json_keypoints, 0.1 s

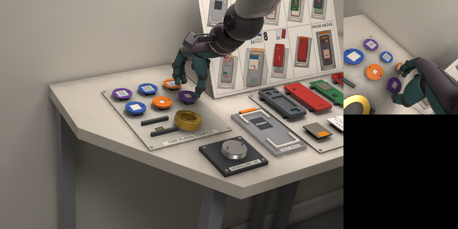R 642 97 45, 4 1 -100, 100 8 4, 48, tips 15 16 124, 24 80 125, 6 79 125, -10 40 65, -21 39 59. Base. Camera -221 682 608, 72 -46 -53, -49 -87 9
{"arm": {"points": [636.6, 96.1, 165.3, 607.5, 94.0, 44.0, 675.7, 99.7, 46.9], "thumb": [15.1, 15.9, 124.1], "index": [23.5, 79.8, 125.3], "middle": [6.0, 79.1, 125.1], "ring": [-10.2, 40.1, 65.5], "little": [-21.1, 39.4, 59.1]}, "base": [0.0, 0.0, 0.000]}

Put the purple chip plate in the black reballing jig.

{"arm": {"points": [640.3, 96.2, 157.3, 605.0, 93.5, 36.7, 679.3, 99.6, 37.9], "thumb": [15.2, 11.8, 124.2], "index": [23.7, 81.2, 125.5], "middle": [6.0, 80.8, 125.3], "ring": [-9.8, 39.7, 65.8], "little": [-20.5, 39.4, 59.7]}}
